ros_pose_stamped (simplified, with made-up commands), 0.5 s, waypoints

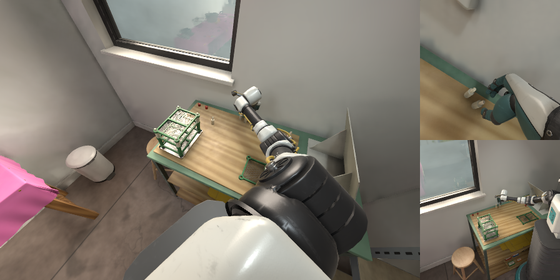R 426 -691 98, 0 1 -100, 37 -93 -1, 33, tips 15 23 124, 23 71 126, 6 71 125, -10 40 66, -21 39 59. Base. Head -40 52. Camera 53 -56 705, 47 -40 -79, -64 -77 0
pose: {position: {x: 0.4255, y: -0.6913, z: 0.0981}, orientation: {x: -0.982, y: -0.187, z: 0.002, w: 0.003}}
gripper: {position: 0.0327}
thumb: {thumb_x: 0.0153, thumb_y: 0.0231, thumb_z: 0.1244}
index: {index_x: 0.0235, index_y: 0.0706, index_z: 0.1257}
middle: {middle_x: 0.0064, middle_y: 0.0709, middle_z: 0.1251}
ring: {ring_x: -0.0098, ring_y: 0.0399, ring_z: 0.0661}
little: {little_x: -0.0211, little_y: 0.0395, little_z: 0.0590}
base: {forward: 0.0000, left: 0.0000, turn_left: 0.000}
head: {pan: -0.699, tilt: 0.899}

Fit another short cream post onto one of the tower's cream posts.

pose: {position: {x: 0.4260, y: -0.6905, z: 0.0789}, orientation: {x: -0.982, y: -0.187, z: -0.001, w: -0.001}}
gripper: {position: 0.0331}
thumb: {thumb_x: 0.0152, thumb_y: 0.0232, thumb_z: 0.1244}
middle: {middle_x: 0.0064, middle_y: 0.0711, middle_z: 0.1251}
ring: {ring_x: -0.0099, ring_y: 0.0398, ring_z: 0.0660}
little: {little_x: -0.0217, little_y: 0.0396, little_z: 0.0585}
base: {forward: -0.0001, left: 0.0000, turn_left: 0.000}
